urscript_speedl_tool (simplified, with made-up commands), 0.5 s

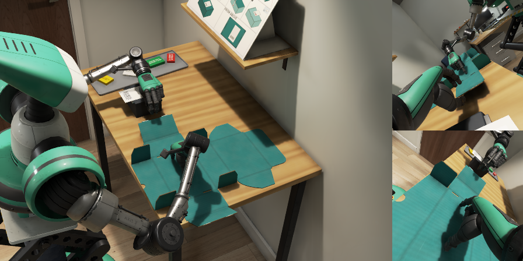R -34 1237 1203, 1 100 -2, -42 2 91, 72, tips 15 -12 123, 15 106 123, 6 44 74, -10 40 66, -21 39 59. L -144 1172 1438, 21 88 -43, -37 48 80, 32, tips 15 -23 124, 23 -70 125, 6 -70 125, -10 -40 66, -21 -39 59. Base. Camera 1255, 1 66 75, 100 -2 0

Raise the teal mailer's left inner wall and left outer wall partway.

right: speedl(in_tool([0.000, 0.001, 0.032, 0.00, 0.00, 0.00]), a=5)
right: rq_move(64)
right: set_thumb([0.000, 0.000, 0.000])
right: set_index([0.000, 0.000, 0.000])
right: set_middle([0.000, 0.000, 0.000])
right: set_ring([0.000, 0.000, 0.000])
right: set_little([0.000, 0.000, 0.000])
left: speedl(in_tool([-0.002, -0.005, 0.066, 0.01, 0.01, -0.01]), a=5)
left: rq_move(170)
left: set_thumb([0.000, 0.000, 0.000])
left: set_index([0.000, 0.000, 0.000])
left: set_middle([0.000, 0.000, 0.000])
left: set_ring([0.000, 0.000, 0.000])
left: set_little([0.000, 0.000, 0.000])
set_base([-0.001, -0.001, -0.002])
